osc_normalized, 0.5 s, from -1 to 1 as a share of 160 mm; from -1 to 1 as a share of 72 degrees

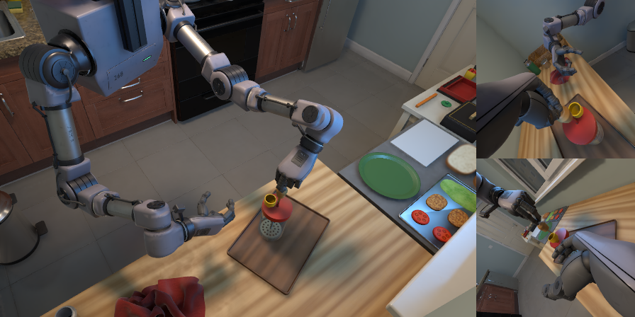R 480 -130 223, -32 93 -20, 93 26 -27, 55, tips 15 12 124, 24 82 125, 5 82 126, -11 40 66, -27 38 59. L 630 -5 274, 0 0 -100, 25 97 0, 0, tips 13 -46 122, 21 -53 125, 5 -57 124, -12 -43 56, -28 -40 51. Base. Camera 756 -592 998, -30 61 -74, 86 50 7

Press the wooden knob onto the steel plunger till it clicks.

[0.000, 0.000, 0.000, 0.000, 0.000, 0.000, -0.14, 0.000, 0.000, 0.000, 0.000, 0.000, 0.000, 0.000, 0.000, 0.000, 0.000, 0.000, 0.000, 0.000, 0.000, 0.000, -0.005, 0.004, -0.022, 0.000, 0.000, 0.000, 1.00, 0.000, 0.000, 0.000, 0.000, 0.000, 0.000, 0.000, 0.016, -0.001, 0.000, 0.011, 0.027, 0.000, 0.009, 0.023, 0.000, 0.000, 0.000]
